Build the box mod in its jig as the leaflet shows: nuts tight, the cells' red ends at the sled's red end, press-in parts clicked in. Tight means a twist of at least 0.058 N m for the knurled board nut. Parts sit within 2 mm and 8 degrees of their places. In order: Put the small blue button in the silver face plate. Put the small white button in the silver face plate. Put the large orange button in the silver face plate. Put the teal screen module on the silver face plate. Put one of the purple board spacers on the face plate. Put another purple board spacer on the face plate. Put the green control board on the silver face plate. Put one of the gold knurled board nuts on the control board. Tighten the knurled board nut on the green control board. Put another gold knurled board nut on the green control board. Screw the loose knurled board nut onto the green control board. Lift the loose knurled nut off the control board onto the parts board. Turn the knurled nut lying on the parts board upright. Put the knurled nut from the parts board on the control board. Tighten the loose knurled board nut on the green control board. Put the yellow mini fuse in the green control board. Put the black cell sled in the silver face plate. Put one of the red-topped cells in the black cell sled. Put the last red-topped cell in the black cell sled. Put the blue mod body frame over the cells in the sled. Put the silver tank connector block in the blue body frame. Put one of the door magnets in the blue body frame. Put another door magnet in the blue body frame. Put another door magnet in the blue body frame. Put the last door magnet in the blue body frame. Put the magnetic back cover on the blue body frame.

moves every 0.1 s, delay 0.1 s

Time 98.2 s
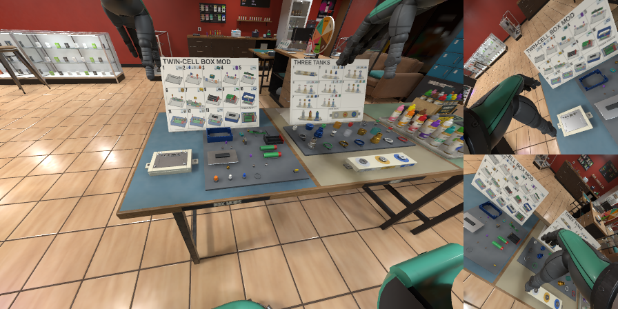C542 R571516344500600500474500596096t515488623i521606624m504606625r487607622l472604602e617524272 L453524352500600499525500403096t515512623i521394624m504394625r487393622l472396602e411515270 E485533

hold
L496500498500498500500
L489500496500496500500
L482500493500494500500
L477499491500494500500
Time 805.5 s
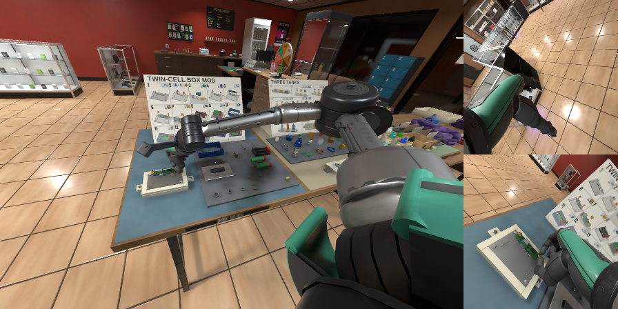C536 R460588347496600503438495578001t518535605i518558607m507544572r491541565l479540558e561521330 L365524246500600499595500470096t515512623i521394624m504394625r487393622l472396602e391525169 E460530

Rt494499500i505501500
Rt491501500i508498500
Rt491502500i507496500
Rt496503500i504496500
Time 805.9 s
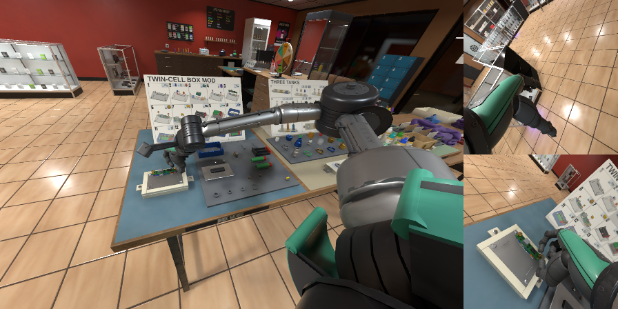C536 R460588347496600503438495578002t510535605i526558607m507544572r491541565l479540558e561521330 L366524246500600499595500470096t515512623i521394624m504394625r487393622l472396602e391525169 E460530

Rt501505500i499495500
Rt504506499i496493499
Rt505505499i496494498
hold
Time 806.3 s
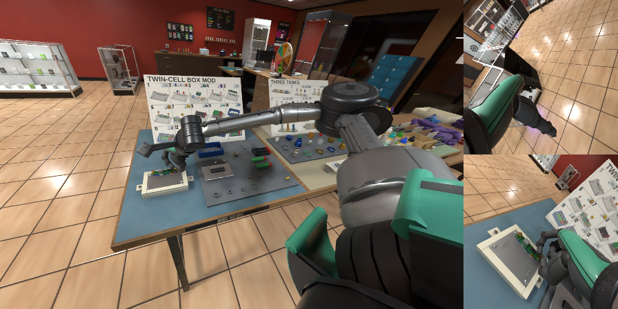C536 R460588347496600504438494578000t510538606i525553608m507544572r491541565l479540558e561521330 L366524246500600499595500470096t515512623i521394624m504394625r487393622l472396602e391525169 E460530

Rt504503499i497497498
Rt505503499
Rt505503498i496497497
Rt506503498
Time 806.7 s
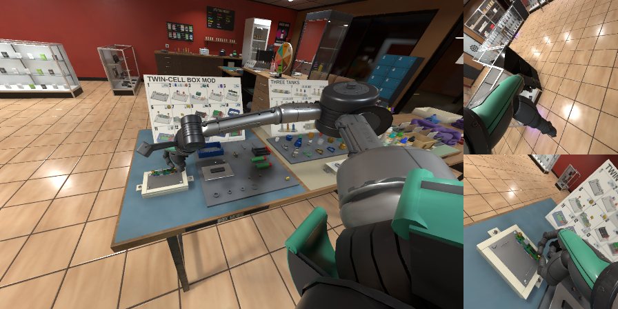C536 R460588347496600504438494578000t513537606i523555608m507544572r491541565l479540558e561521330 L366524246500600499595500470096t515512623i521394624m504394625r487393622l472396602e391525169 E460530

Ri497496497
Rt505504497i498496498
Rt505504497
Rt503500499i499500500
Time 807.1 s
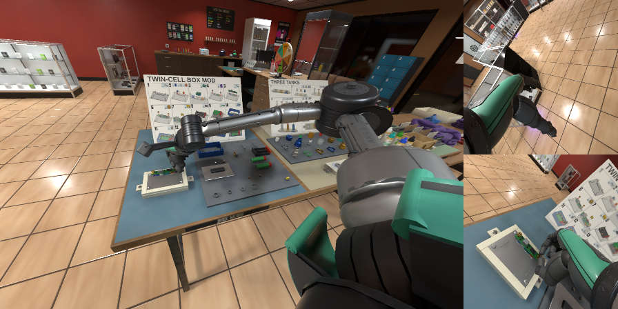C536 R460588347496600503438495578000t516536606i519556608m507544572r491541565l479540558e561521330 L366524246500600499595500470096t515512623i521394624m504394625r487393622l472396602e391525169 E460530

Rt502499499i500503500
Rt501497500i499505500
Rt499497500i500504500
Rt496498500i504502500
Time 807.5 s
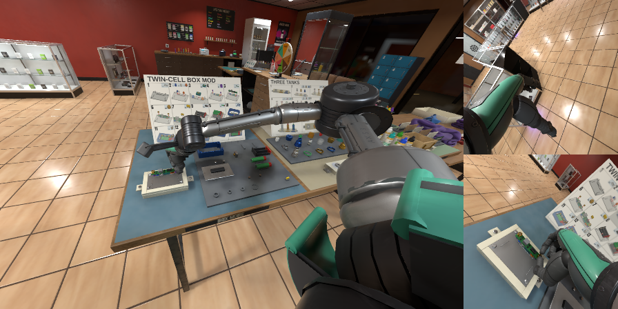C536 R460588347496600503438495578004t518534606i518560608m507544572r491541565l479540558e561521330 L365524246500600499595500470096t515512623i521394624m504394625r487393622l472396602e391525169 E460530

Rt492500500i507499500
Rt491502500i509497500
Rt493503500i505496500
Rt499504500i501495499
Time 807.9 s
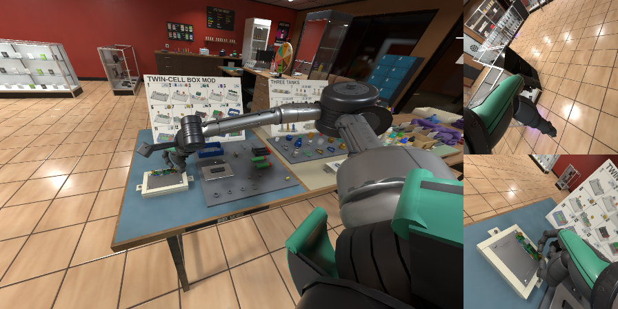C536 R460588347496600503438495578002t510534606i527558608m507544572r491541565l479540558e561521330 L366524246500600499595500470096t515512623i521394624m504394625r487393622l472396602e391525169 E460530

Rt503506499i497494498
Rt505507499i496493498
Rt504504499
Rt504503499i497496499
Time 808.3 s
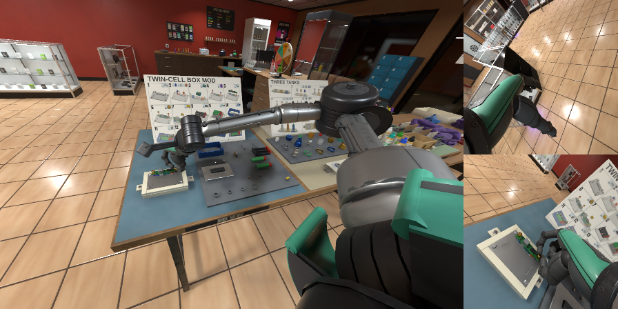C536 R460588347495600504438494578000t510538606i526553607m507544572r491541565l479540558e561521330 L366524246500600499595500470096t515512623i521394624m504394625r487393622l472396602e391525169 E460530

Rt505503498i497497498
Rt505503498i496497498
Rt506503498
Rt506503497i497497497
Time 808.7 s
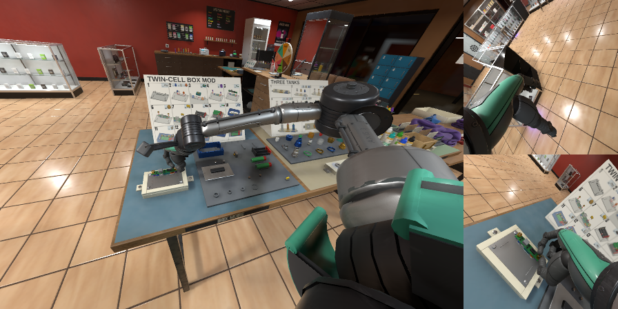C536 R460588347495600504438494578000t512537606i523555608m507544572r491541565l479540558e561521330 L366524246500600499595500470096t515512623i521394624m504394625r487393622l472396602e391525169 E460530

Rt505504497i497496497
Rt505504498
Ri499496498
Rt502499500i500501500
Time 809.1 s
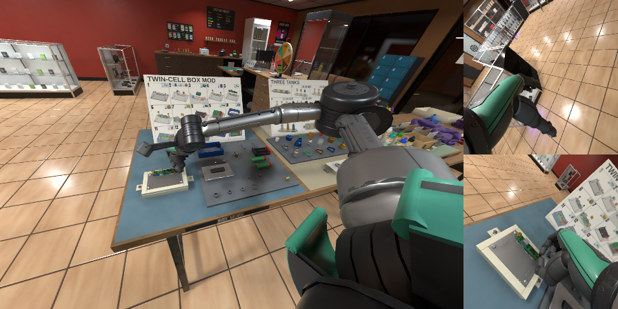C536 R460588347496600503438495578000t517536606i519556608m507544572r491541565l479540558e561521330 L366524246500600499595500470096t515512623i521394624m504394625r487393622l472396602e391525169 E460530

Rt502498499i499504500
Rt501497499i499505500
Rt498498500i502504500
Rt493499500i506500500
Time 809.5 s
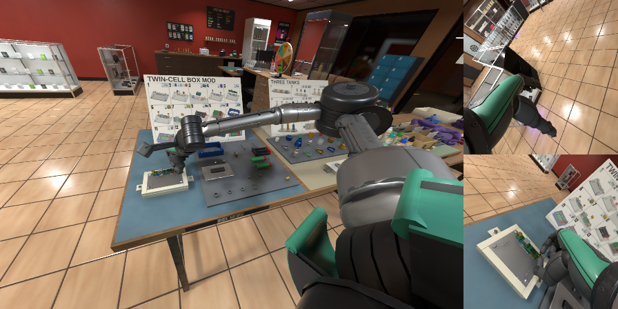C536 R460588347496600503438495578003t518534605i518560607m507544572r491541565l479540558e561521330 L365524246500600499595500470096t515512623i521394624m504394625r487393622l472396602e391525169 E460530

Rt491501501i509497500
Rt492502500i507496500
Rt497503500i503496499
Rt502505499i498494499
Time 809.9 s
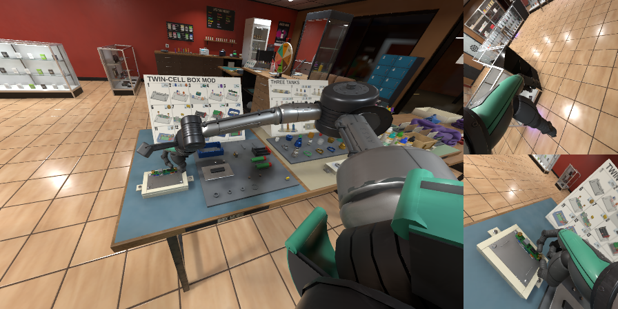C536 R460588347496600503438495578001t509535606i527557607m507544572r491541565l479540558e561521330 L366524246500600499595500470096t515512623i521394624m504394625r487393622l472396602e391525169 E460530

Rt505507499i496493498
Ri496495499
Rt504503500
Rt504503499i497497498
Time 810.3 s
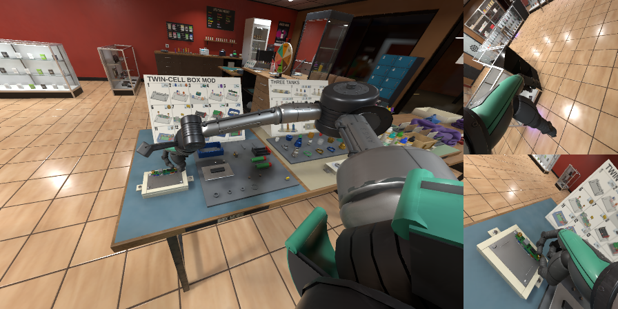C536 R460588347495600504438494578000t511538606i525554608m507544572r491541565l479540558e561521330 L366524246500600499595500470096t515512623i521394624m504394625r487393622l472396602e391525169 E460530

Rt505503498i497497498
Rt505503498
Rt506503497i497497497
Ri497496497
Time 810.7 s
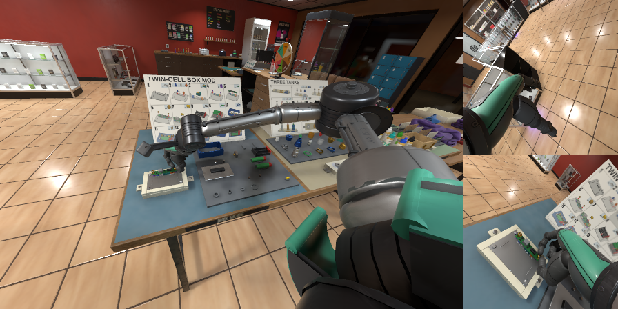C536 R460588347496600504438494578000t513537606i523555608m507544572r491541565l479540558e561521330 L365524246500600499595500470096t515512623i521394624m504394625r487393622l472396602e391525169 E460530

Rt505504497
Rt504504498i499496498
Rt502500500i499500500
Rt502498500i499503500
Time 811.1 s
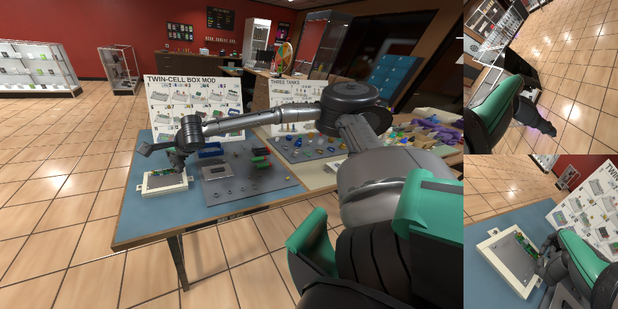C536 R460588347496600503438495578000t517536606i519556608m507544572r491541565l479540558e561521330 L366524246500600499595500470096t515512623i521394624m504394625r487393622l472396602e391525169 E460530

Rt501497500i499505500
Rt499497500i501504500
Rt495499500i505502500
Rt491501500i507498500
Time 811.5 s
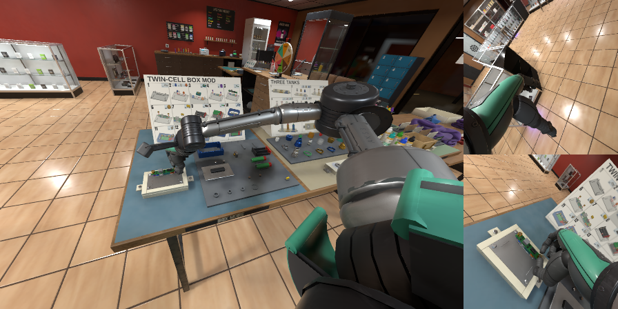C536 R460588347496600503438495578004t518533606i519560608m507544572r491541565l479540558e561521330 L366524246500600499595500470096t515512623i521394624m504394625r487393622l472396602e391525169 E460530

Rt491502500i508497500
Rt494503500i504496500
Rt500504499i500495499
Rt504506499i497493498
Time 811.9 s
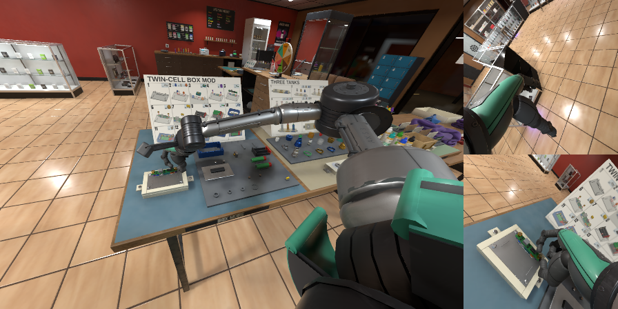C536 R460588347496600503438495578000t508536606i527557608m507544572r491541565l479540558e561521330 L366524246500600499595500470096t515512623i521394624m504394625r487393622l472396602e391525169 E460530

Rt505506499i496493498
Rt504503500i497496499
Rt504503499i497497498
Rt505503498
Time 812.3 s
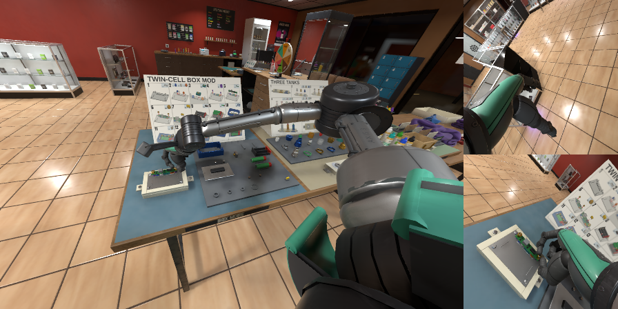C536 R460588347495600504438494578000t511538606i525554608m507544572r491541565l479540558e561521330 L366524246500600499595500470096t515512623i521394624m504394625r487393622l472396602e391525169 E460530

Rt505503498i497497497
Rt505503498i496497498
Rt505503498
Rt505504498i497496498
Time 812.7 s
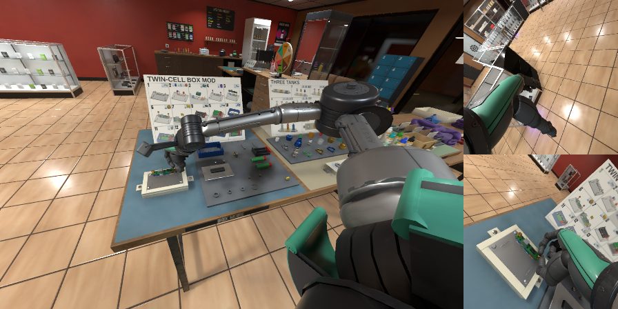C536 R460588347495600503438494578000t514536606i521555608m507544572r491541565l479540558e561521330 L365524246500600499595500470096t515512623i521394624m504394625r487393622l472396602e391525169 E460530

Rt505504498i499496498
hold
Rt503499499i500502500
Rt502498499i499505500
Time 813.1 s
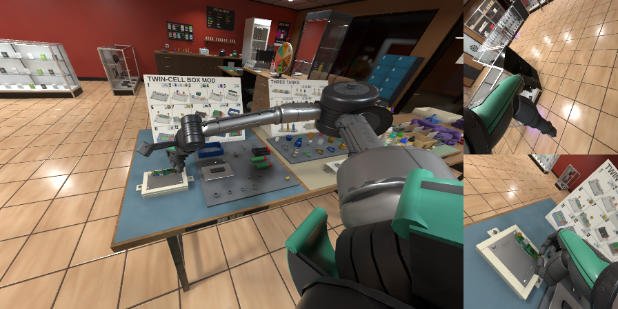C536 R460588347495600504438494578000t517536606i519555608m507544572r491541565l479540558e561521330 L366524246500600499595500470096t515512623i521394624m504394625r487393622l472396602e391525169 E460530

Rt501497499
Rt497498500i503503500
Rt493500501i507500500
Rt490501501i508497500
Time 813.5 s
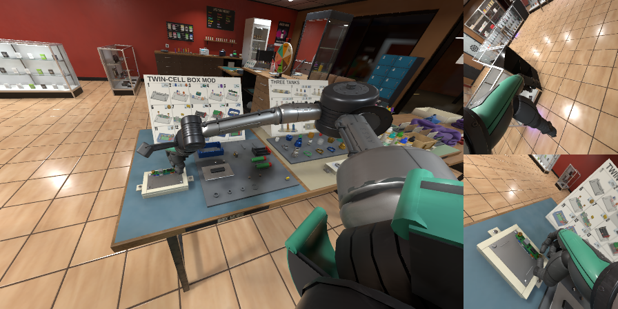C536 R460588347496600503438495578004t517534605i520560608m507544572r491541565l479540558e561521330 L366524246500600499595500470096t515512623i521394624m504394625r487393622l472396602e391525169 E460530

Rt493502500i506496500
Rt497503499i501495499
Rt503506499i498494499
Rt505507499i496493498
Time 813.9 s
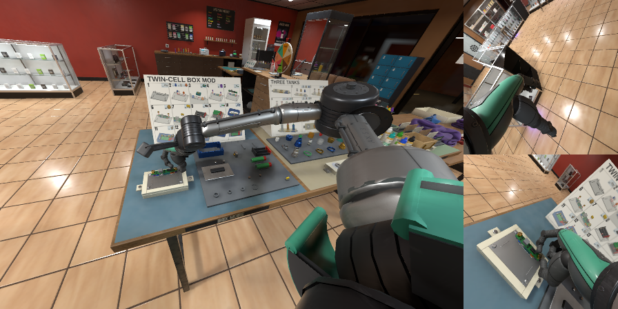C536 R460588347496600503438495578000t509537605i526554607m507544572r491541565l479540558e561521330 L365524246500600499595500470096t515512623i521394624m504394625r487393622l472396602e391525169 E460530

Rt505505499
Rt504503499i497497498
hold
Rt505503498i497497497
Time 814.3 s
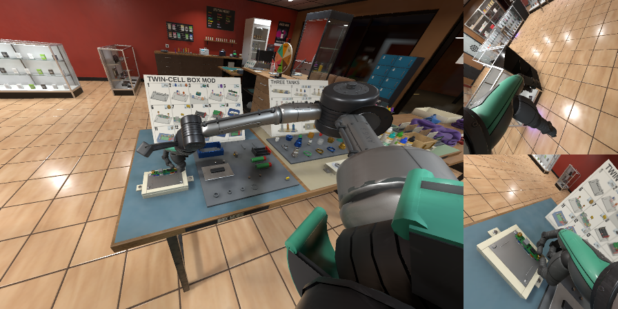C536 R460588347496600504438494578000t511538606i525554608m507544572r491541565l479540558e561521330 L366524246500600499595500470096t515512623i521394624m504394625r487393622l472396602e391525169 E460530

Ri497497498
Rt506503498i497497498
Ri497496498
Rt505504497
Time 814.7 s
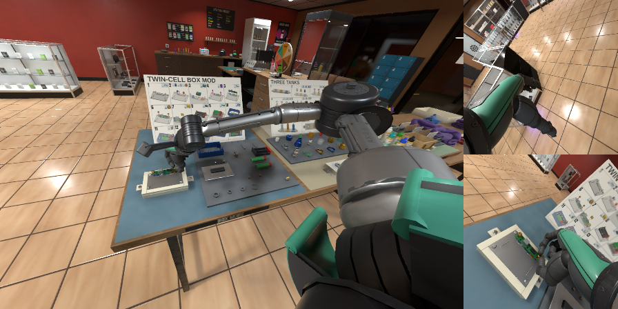C536 R460588347496600504438494578000t516536606i521556608m507544572r491541565l479540558e561521330 L365524246500600499595500470096t515512623i521394624m504394625r487393622l472396602e391525169 E460530

hold
Rt502499499i499501499
Rt502498499i499504499
Rt501497500i499505500
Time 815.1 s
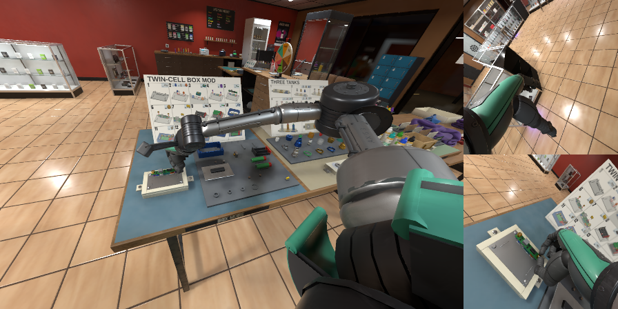C536 R460588347496600503438495578000t518536605i519557607m507544572r491541565l479540558e561521330 L365524246500600499595500470096t515512623i521394624m504394625r487393622l472396602e391525169 E460530

Rt498498500i501504500
Rt494499500i505501500
Rt491501500i508498500
Rt491502501i507496500
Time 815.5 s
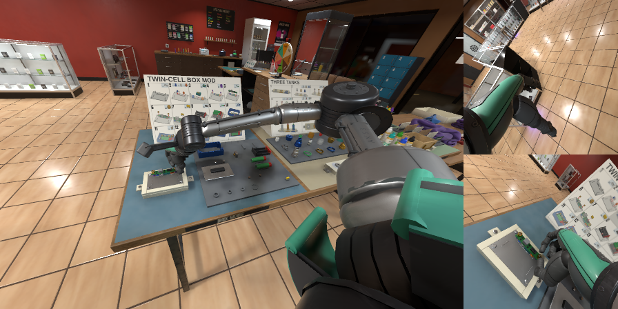C536 R460588347496600503438495578003t513534605i523560608m507544572r491541565l479540558e561521330 L366524246500600499595500470096t515512623i521394624m504394625r487393622l472396602e391525169 E460530

Rt496503501i504495500
Rt501505500i499494499
Rt504506498i496493498
Rt505505498
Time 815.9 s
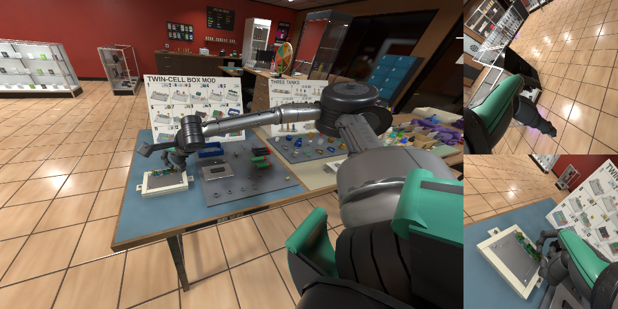C536 R460588347496600503438495578000t510538606i526553607m507544572r491541565l479540558e561521330 L366524246500600499595500470096t515512623i521394624m504394625r487393622l472396602e391525169 E460530

Rt504503499
Rt504503499i497497498
Rt505503498
Ri497497498
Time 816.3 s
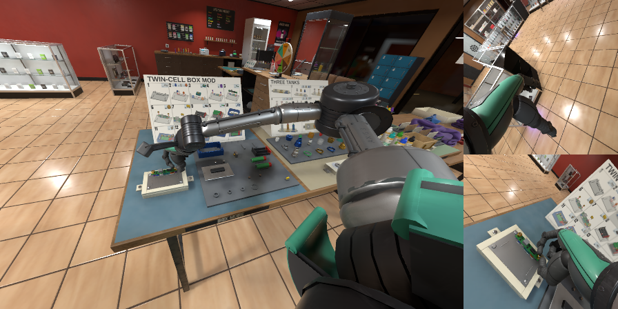C536 R460588347496600504438494578000t512537606i524555608m507544572r491541565l479540558e561521330 L366524246500600499595500470096t515512623i521394624m504394625r487393622l472396602e391525169 E460530

Rt505503498i497497498
Rt505504498i497497498
Rt505504498i497496498
Rt505504498
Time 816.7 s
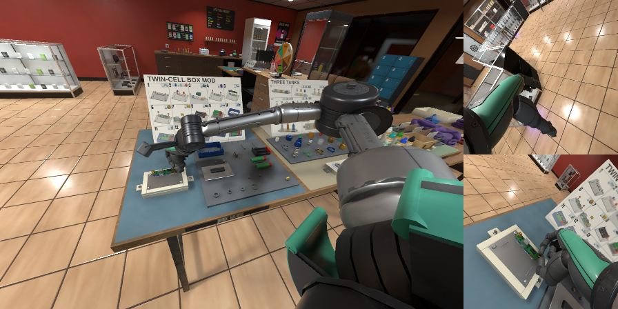C536 R460588347495600504438494578000t515536606i520556608m507544572r491541565l479540558e561521330 L366524246500600499595500470096t515512623i521394624m504394625r487393622l472396602e391525169 E460530

Rt503499500i499500500
Rt503498499i500503500
Rt502497499i499505500
Rt500498500i500505500
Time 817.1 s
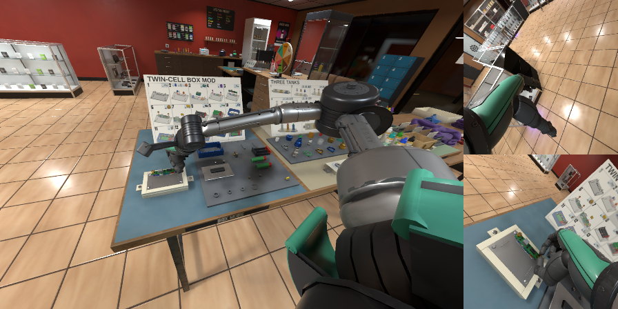C536 R460588347496600503438495578001t518535606i519557608m507544572r491541565l479540558e561521330 L365524246500600499595500470096t515512623i521394624m504394625r487393622l472396602e391525169 E460530

Rt496499500i504502500
Rt492500500i508499500
Rt490501500i508496500
Rt493502500
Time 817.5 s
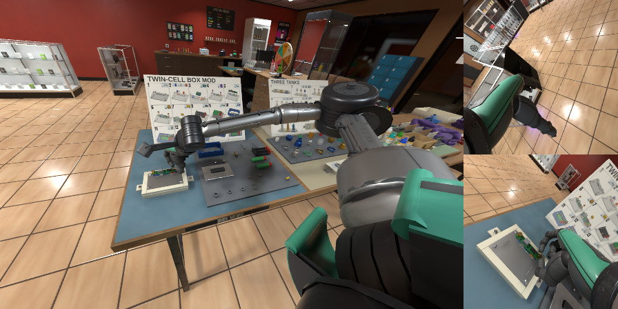C536 R460588347496600503438495578003t511534606i526559608m507544572r491541565l479540558e561521330 L366524246500600499595500470096t515512623i521394624m504394625r487393622l472396602e391525169 E460530

Rt498504500i500495499
Rt503506499i497494498
Rt505507499i496493498
Rt505504499i497496499
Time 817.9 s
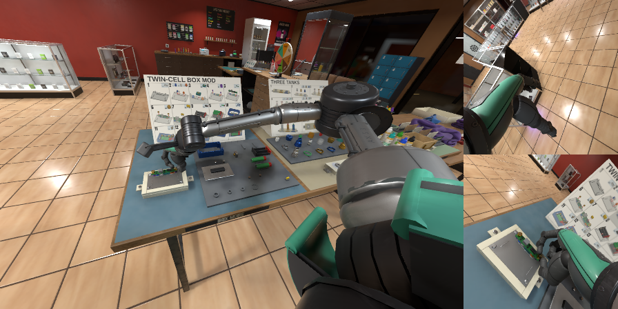C536 R460588347496600504438494578000t510538606i525553607m507544572r491541565l479540558e561521330 L366524246500600499595500470096t515512623i521394624m504394625r487393622l472396602e391525169 E460530

hold
Rt505503498i497497498
Rt505503498
Rt506503498i497497498
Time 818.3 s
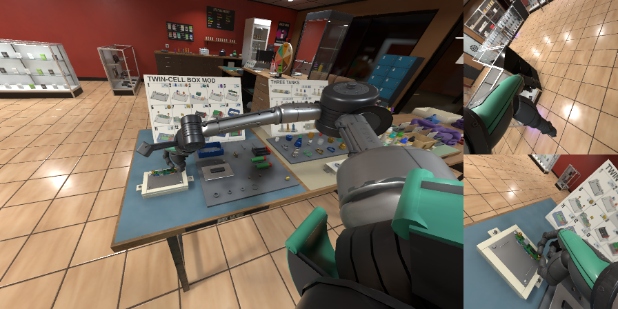C536 R460588347495600504438494578000t512537606i523554608m507544572r491541565l479540558e561521330 L365524246500600499595500470096t515512623i521394624m504394625r487393622l472396602e391525169 E460530

Ri497497498
Rt506504497
hold
hold
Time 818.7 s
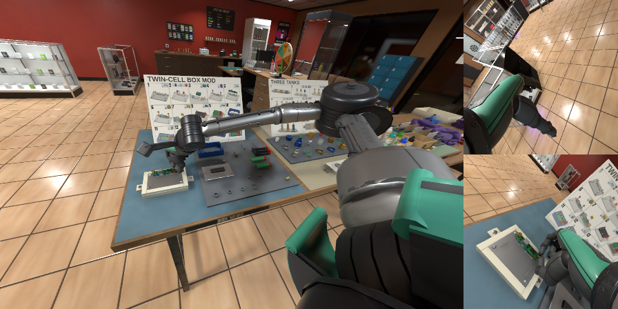C536 R460588347496600504438494578000t516536606i520556608m507544572r491541565l479540558e561521330 L366524246500600499595500470096t515512623i521394624m504394625r487393622l472396602e391525169 E460530

Rt502499500i499501500
Rt502498499i499504499
Rt501497500i499505500
Rt497498500i502504500
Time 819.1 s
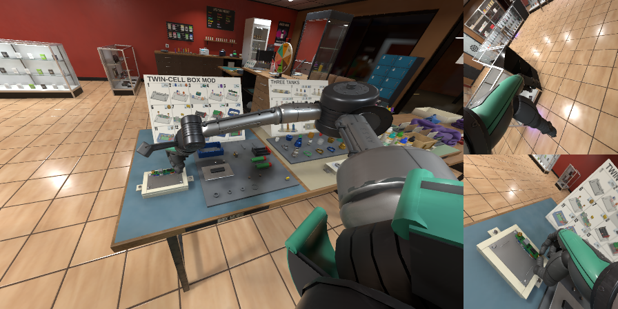C536 R460588347496600503438495578001t519535605i519558607m507544572r491541565l479540558e561521330 L365524246500600499595500470096t515512623i521394624m504394625r487393622l472396602e391525169 E460530

Rt493499500i506500500
Rt490501500i508497500
Rt492502500i507496500
Rt496503500i502496499
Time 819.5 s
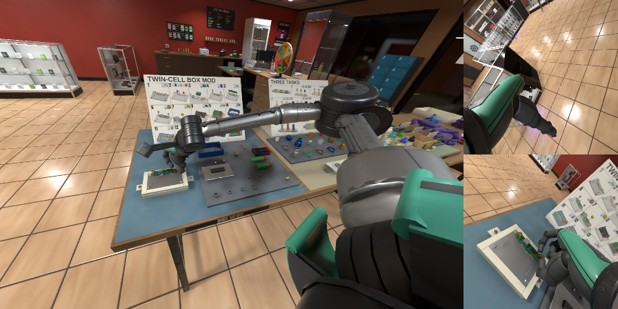C536 R460588347496600503438495578002t509535606i527558608m507544572r491541565l479540558e561521330 L366524246500600499595500470096t515512623i521394624m504394625r487393622l472396602e391525169 E460530

Rt502505500i498495499
Rt505507499i496493498
Rt505505499i496495499
Rt504503499
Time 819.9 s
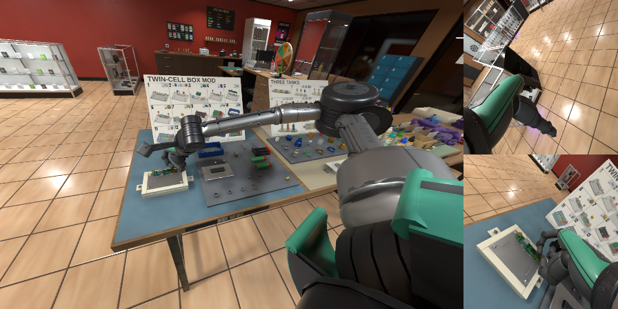C536 R460588347496600504438494578000t510538606i525554608m507544572r491541565l479540558e561521330 L366524246500600499595500470096t515512623i521394624m504394625r487393622l472396602e391525169 E460530

Rt504503498
Rt505503498
Ri497497497
Rt505504497
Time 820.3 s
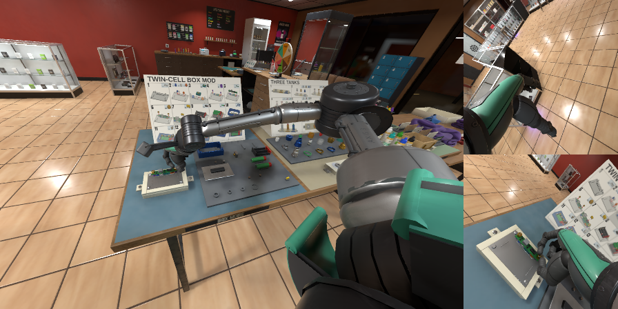C536 R460588347496600504438494578000t513537607i523555608m507544572r491541565l479540558e561521330 L366524246500600499595500470096t515512623i521394624m504394625r487393622l472396602e391525169 E460530

Rt505504497i496497497
Rt505504498i498496498
hold
Rt503499500i499500500
